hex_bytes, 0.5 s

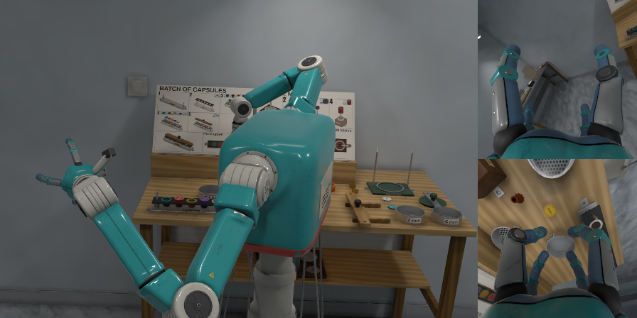R 25 679 1950, 0 100 -1, -97 0 -24, 47, tips 0 -30 123, 30 0 123, 0 30 123, -30 0 123. L -370 458 1208, -48 7 88, 88 -2 48, 126, tips 0 73 123, 73 0 123, 0 -73 123, -73 0 123. Base. Camera 844, 1 32 95, 100 -4 0

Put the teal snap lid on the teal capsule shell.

7F47F9805800800800A1C8008008008008008008008008008008008007FF7FD80D800800800000800800800800800800800800800800800800A6F821418
